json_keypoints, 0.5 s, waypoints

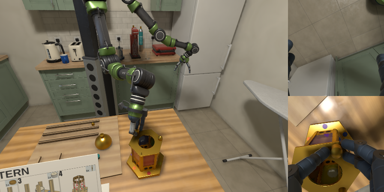R 441 -564 1021, -1 2 -100, 6 100 2, 18, tips 0 -18 145, 12 17 146, -12 17 146. L 567 399 953, 0 0 -100, -100 0 0, 126, tips 0 75 145, 12 -74 147, -12 -74 147. Base. Camera 601 -964 1484, -26 80 -54, 95 31 1
{"right": {"points": [441.2, -565.8, 1141.4, 439.4, -582.9, 1021.1, 441.6, -544.8, 1021.7], "thumb": [0.0, -18.3, 144.9], "index": [11.5, 16.7, 145.9], "middle": [-11.5, 17.1, 146.0]}, "left": {"points": [567.6, 399.2, 1073.0, 494.3, 399.4, 953.1, 640.4, 399.2, 952.9], "thumb": [0.0, 75.2, 145.4], "index": [11.5, -74.1, 146.5], "middle": [-11.5, -74.1, 146.5]}, "base": [0.0, 0.0, 0.000]}

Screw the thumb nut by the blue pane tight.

{"right": {"points": [441.7, -566.1, 1141.5, 445.4, -574.9, 1021.5, 437.5, -556.5, 1021.6], "thumb": [0.0, -10.1, 143.2], "index": [11.5, 9.7, 145.2], "middle": [-11.5, 10.5, 145.1]}, "left": {"points": [568.0, 398.7, 1073.0, 494.9, 399.0, 953.0, 641.0, 398.8, 952.9]}, "base": [0.3, 0.1, 0.000]}
